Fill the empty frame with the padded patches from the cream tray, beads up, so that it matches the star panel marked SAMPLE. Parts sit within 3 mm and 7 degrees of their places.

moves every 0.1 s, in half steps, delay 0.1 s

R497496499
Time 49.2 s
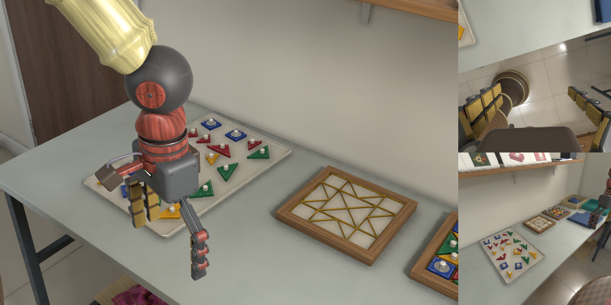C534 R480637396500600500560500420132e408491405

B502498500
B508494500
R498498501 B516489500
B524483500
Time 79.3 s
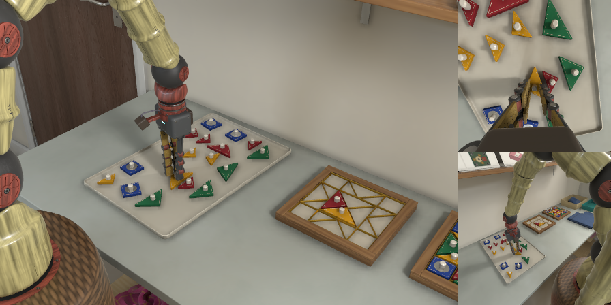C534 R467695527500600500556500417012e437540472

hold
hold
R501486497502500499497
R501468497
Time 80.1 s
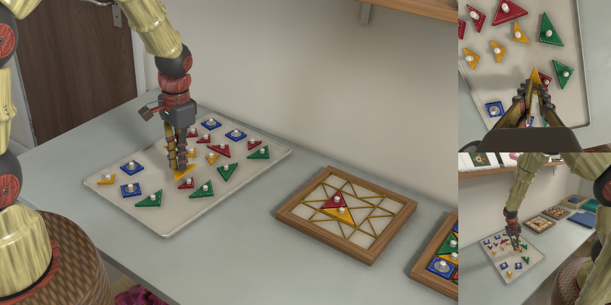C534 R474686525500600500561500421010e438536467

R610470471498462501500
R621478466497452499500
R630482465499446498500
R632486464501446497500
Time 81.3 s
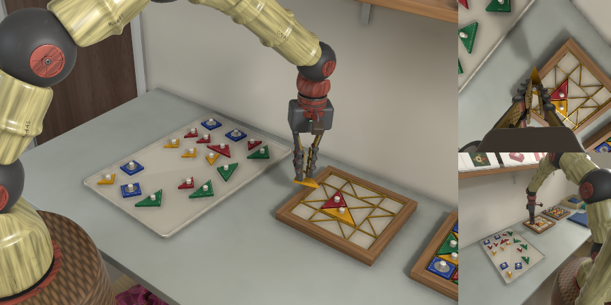C534 R552681506499600500598501518010e477554458

R613512472501450497500
R596514475501454497500
R573510481501464497500
R547508488501478497500
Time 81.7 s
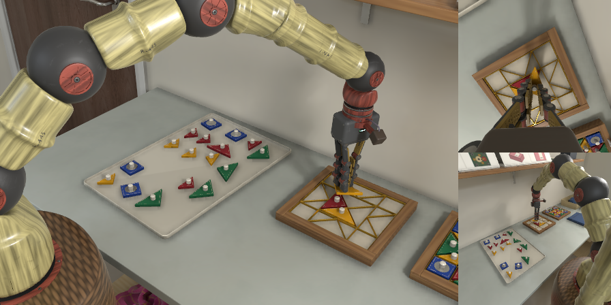C534 R573685501498600500588501548010e489566457

R524504494501490497500
R506502498501496497500
hold
hold
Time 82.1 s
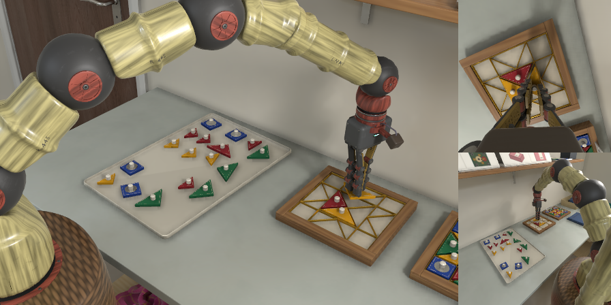C534 R576686500499600500585500552010e491569457

hold
R497496499499500498500
Re512508507
R497496499
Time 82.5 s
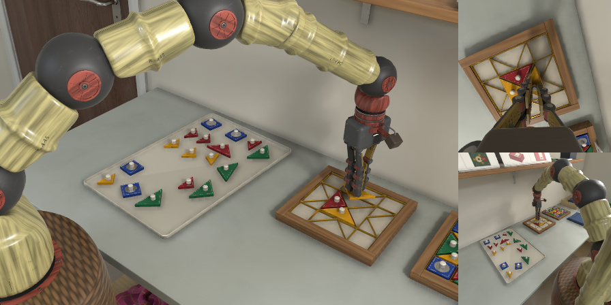C534 R576686500500600500585500552010e491568457

hold
R497504499
R497516499500498500500
R497526499
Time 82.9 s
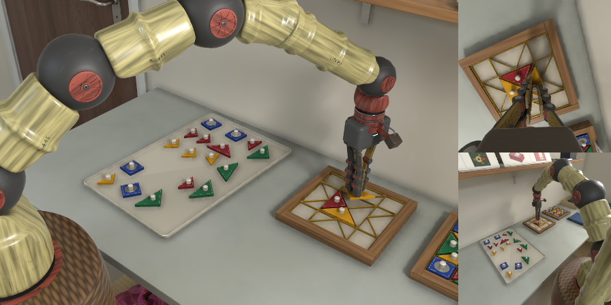C534 R576687500500600500585500553010e491569457

R497526499500498500500
R497518499
R497508499
R497502499
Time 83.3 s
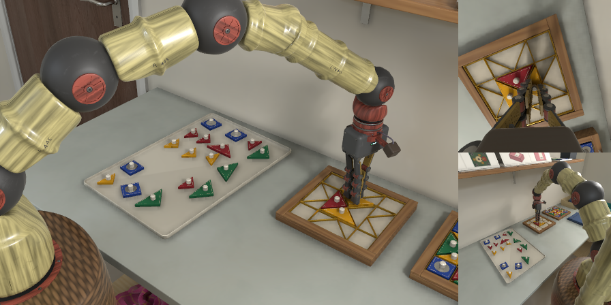C534 R576692500500600500585500553010e492571458

hold
hold
R499500498500500500513
hold
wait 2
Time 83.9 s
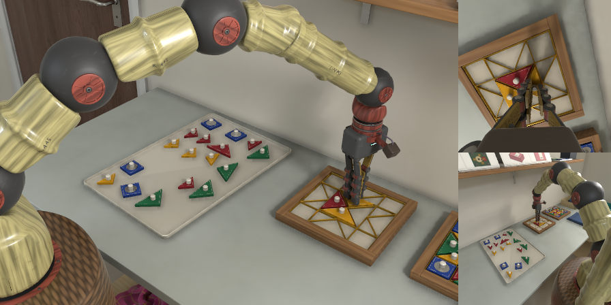C534 R576692500500600500584500554010e492572458

hold
hold
R497494499
hold
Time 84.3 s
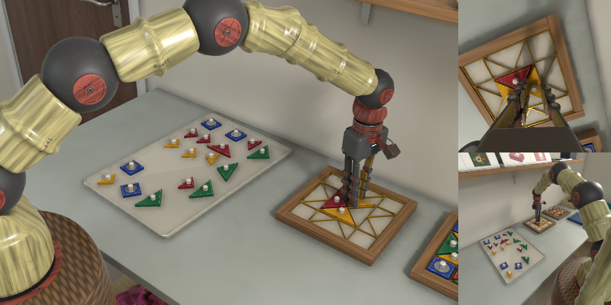C534 R576692500500600500585500553024e492572458

R497486499
R497470499
R484458505500504500500
R460458516500510500500
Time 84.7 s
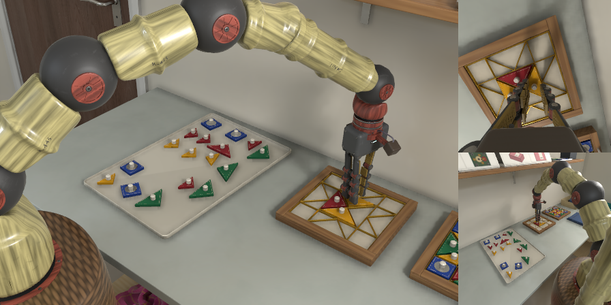C534 R575688500500600500585500553024e491569457

R430466532500522500500
R408472546500534500500
R391478557500548500500
R385482566501560502500
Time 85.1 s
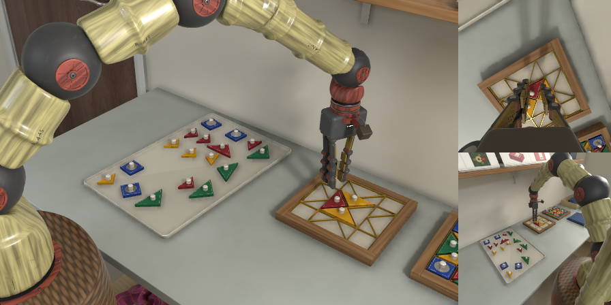C534 R558683509501600500595499532024e480558461

R382488572501566502500
R383492577501568502500
R383496581501570502500
R387496586501570502500
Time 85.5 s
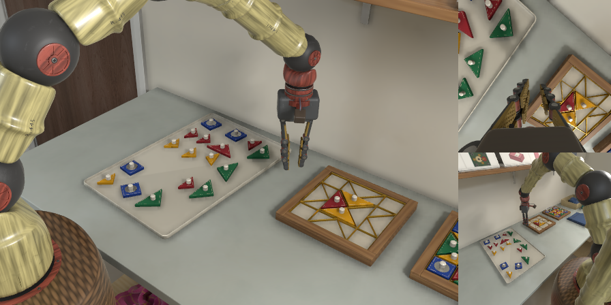C534 R535681525501600500599499485024e468551468

R391502588501568502500
R394506591501568502500
R400510592501570502500
R407512592501570502500
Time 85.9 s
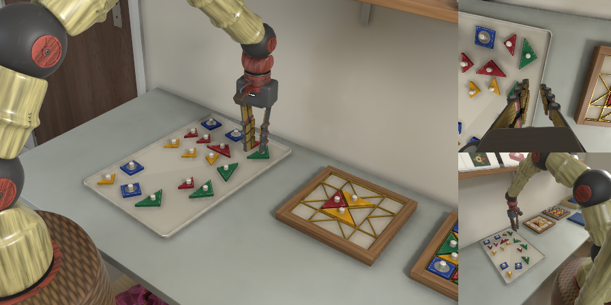C534 R513683543501600499581499441024e457551477

R420518586503564501500
R436520573503556501500
R452520555504544502500
R468516535504528502500
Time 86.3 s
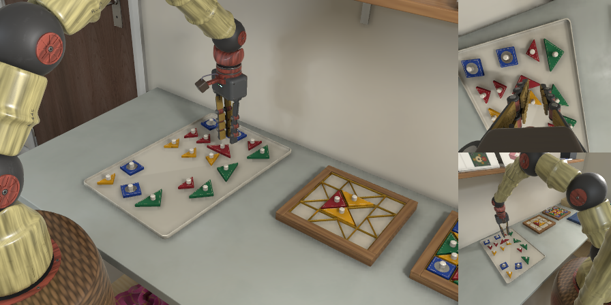C534 R499688559501600499551499414024e451556487

R485510517503514501500
R493502504
hold
R501496497501500502500
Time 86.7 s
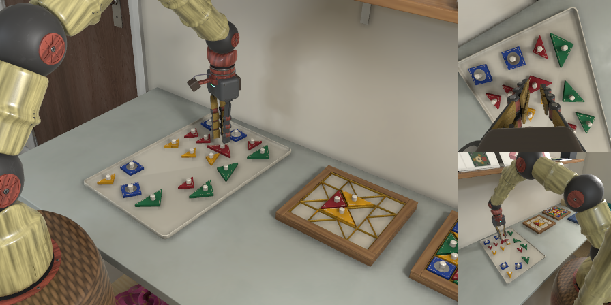C534 R496689562501600500546500411024e451557488

hold
hold
R497512499
R494528499
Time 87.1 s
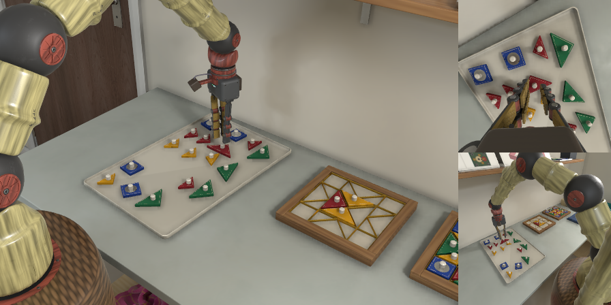C534 R497690562500600500546500411024e451558489

R495532496
R498520497
R501506497
hold
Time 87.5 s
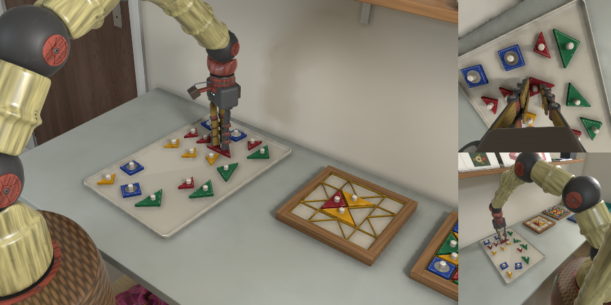C534 R496696562500600500546500411024e452560490

hold
hold
R499496498500500500485
hold
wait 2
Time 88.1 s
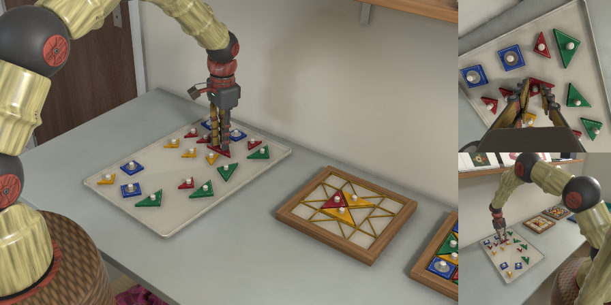C534 R496696562500600500546500411019e452561490

hold
hold
hold
hold
R499486496500500500497
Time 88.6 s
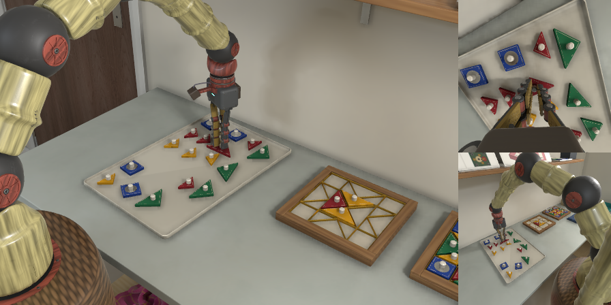C534 R496696562500600500546500411010e452561490

R499468496
R508454487502498499500
R522452471500492500500
R541458449500482500500
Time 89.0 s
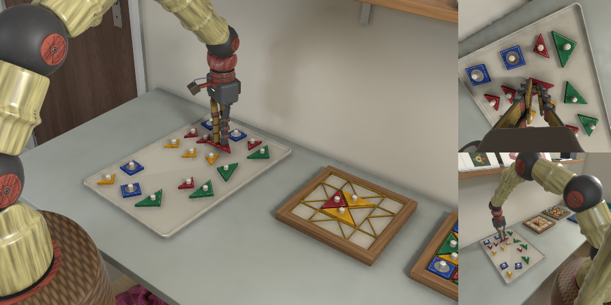C534 R497690560500600500546500411010e452556487

R560464432500470500500
R575470417500460500500
R584476409498450501500
R591480405499446498500
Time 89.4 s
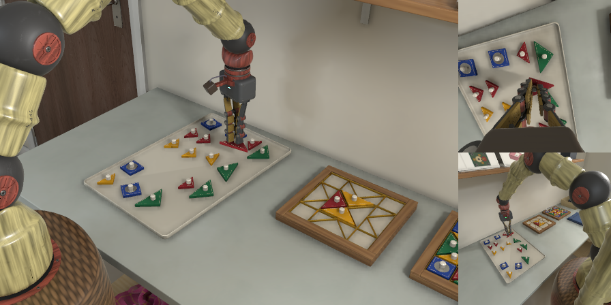C534 R510683546500600501565501424010e457551477

R593486405499444498500
R593490405499442498500
R596492409497442499500
R598494409499442498500
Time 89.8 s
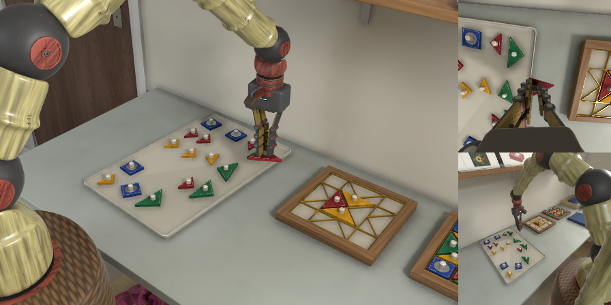C534 R529681528500600501590501456010e466550468

R599496411499444498500
R601500410499444498500
R603502413499442498500
R601504417499442498500
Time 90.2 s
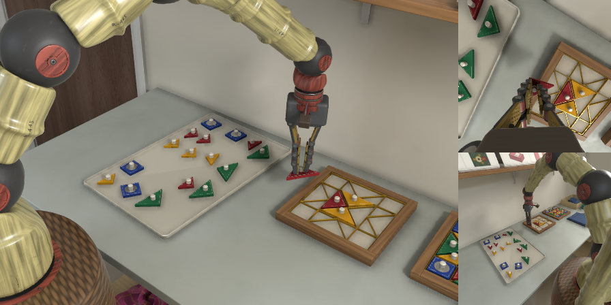C534 R550681510500600501600500494010e477554459

R597506422499444498500
R588508430499448498500
R576512441499452498500
R558510457499464498500
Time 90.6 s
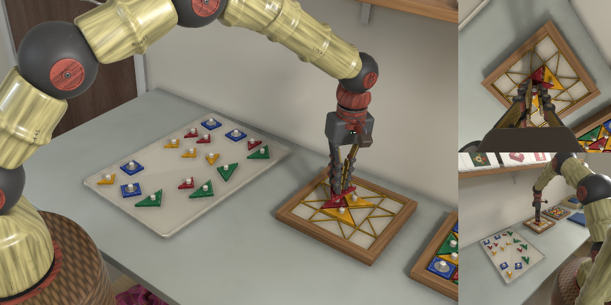C534 R569683495499600500595501532010e488562453

R536508471499476498500
R517504486501488497500
R506498494
hold
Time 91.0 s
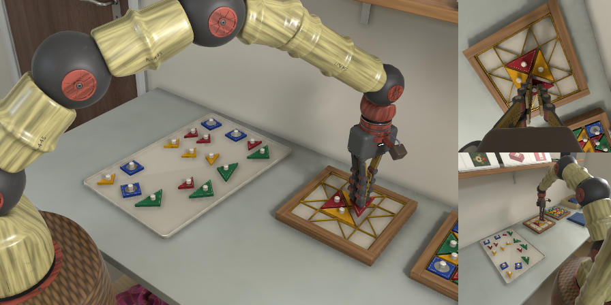C534 R577686490499600501589500546010e491566451

R497496499499500498500
hold
R498500501
R498510501500502500500
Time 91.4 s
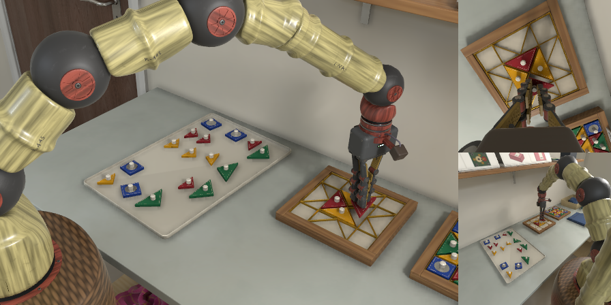C534 R577685489500600500589500546010e491566451

R498522501500506500500
R497526499
R497522499
R497512499
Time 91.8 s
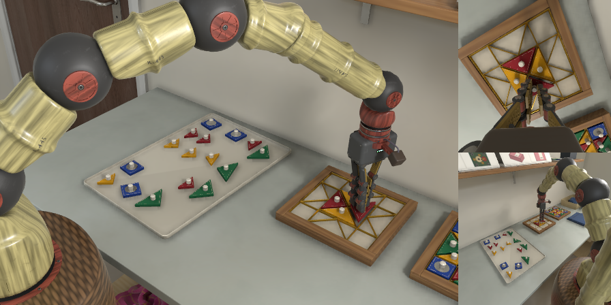C534 R577690490500600500590500544010e492568452

R497508499
R497502499
hold
hold
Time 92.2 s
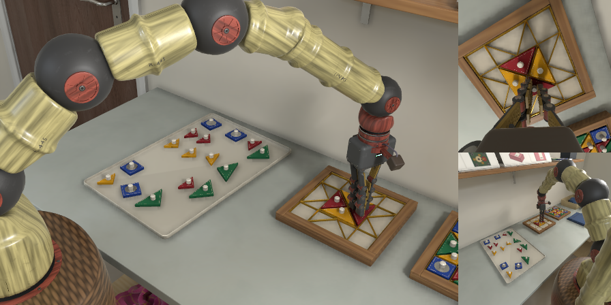C534 R577692490500600500590500544010e493569452

hold
R497498499500500500514
hold
hold
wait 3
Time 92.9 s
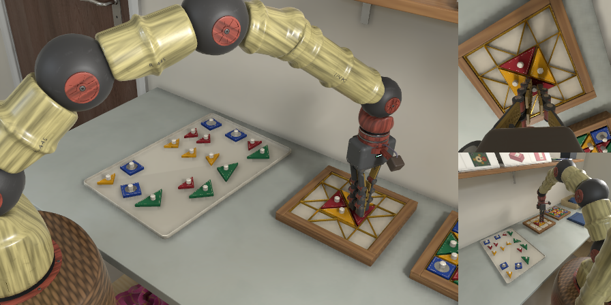C534 R577692490500600500590500544015e493569452

hold
hold
R499486498
R499470498
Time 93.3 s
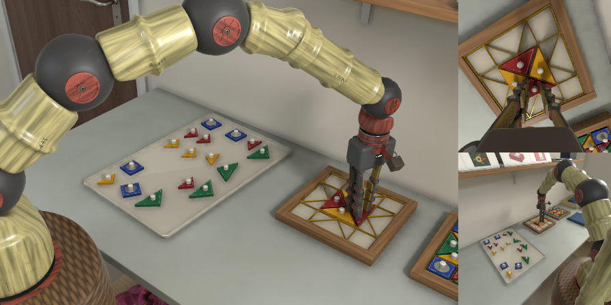C534 R577692490500600500590500544024e493569452

R487458509
R465460523500504500500
R439466542500510500500
R420472557500516500500
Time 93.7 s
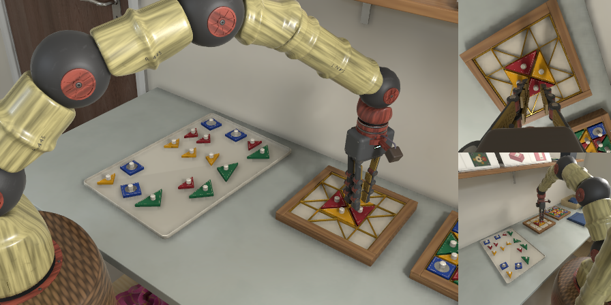C534 R573686492500600500591500542024e488562453

R406476569500522500500
R397480577500526500500
R393484582500528500500
R394486586501530502500
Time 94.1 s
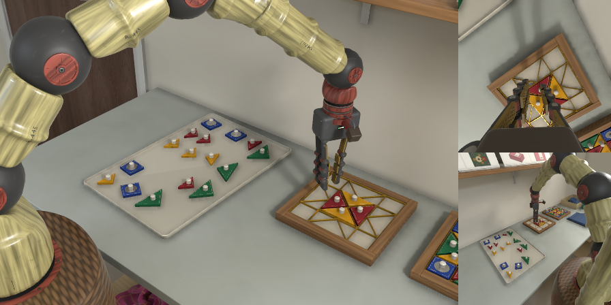C534 R554682507501600500596499527024e476554460

R394490586499530503500
R397494587501530502500
R399494587501530502500
R399496587501530502500
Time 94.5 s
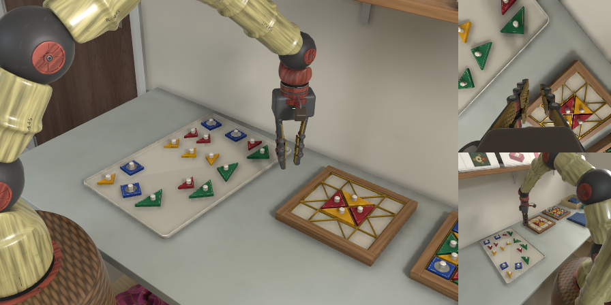C534 R533680525501600500600499506024e465550468

R401498589501530502500
R402502591501530502500
R403504592501530502500
R405506593501530502500
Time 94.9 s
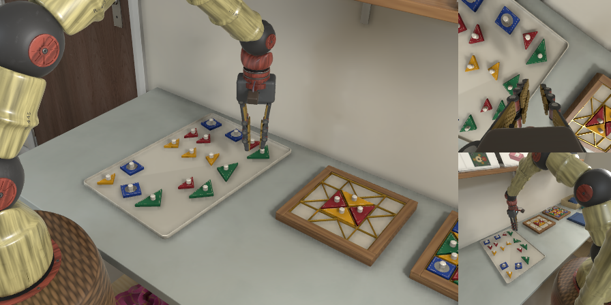C534 R512681544501600499599499485024e455551478

R410510592503530501500
R414514587503530501500
R424518581503528501500
R435520569503524501500
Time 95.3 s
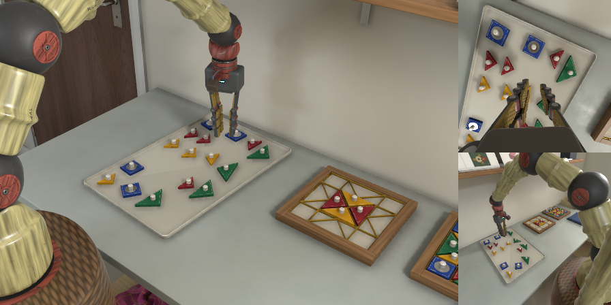C534 R494684563501600499593499464024e448555488

R451524553504518502500
R468524535502512503500
R483526518501506502500
R492528505
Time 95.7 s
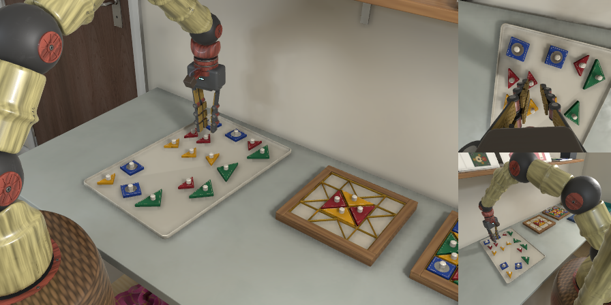C534 R485690573500600499588500453024e445561495

R497526499
R501520497
R501512497
hold
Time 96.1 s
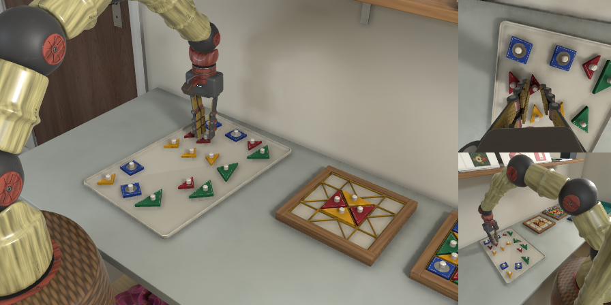C534 R484695573500600499588500453024e446564496

hold
hold
R501496497
R501496497500500500484
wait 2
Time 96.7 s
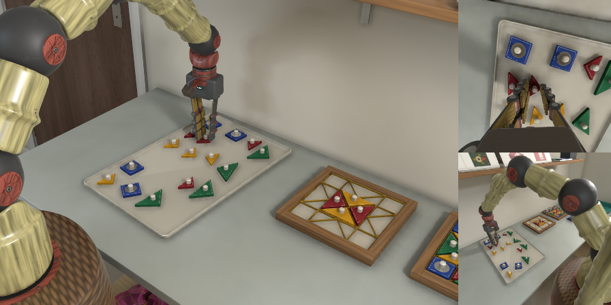C534 R484696573500600500588500453024e446564496

hold
hold
hold
hold
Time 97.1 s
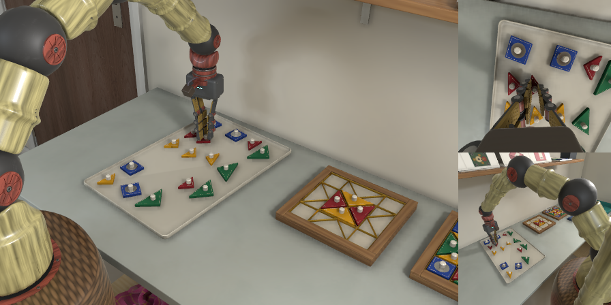C534 R484696573500600499588500453011e446564496

hold
R501494497
R501478497
R501458494
R514448477502502499500
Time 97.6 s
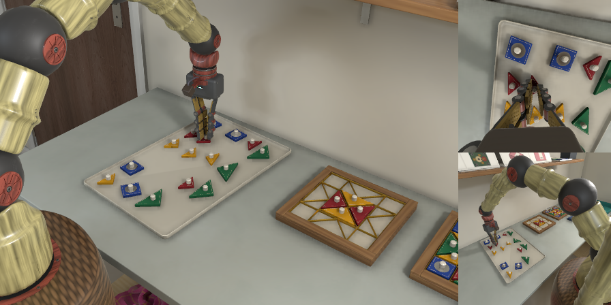C534 R484694573500600499588500453011e445562495

R530454454502506499500
R552462430500510500500
R567466416498514501500
R580474402498518501500
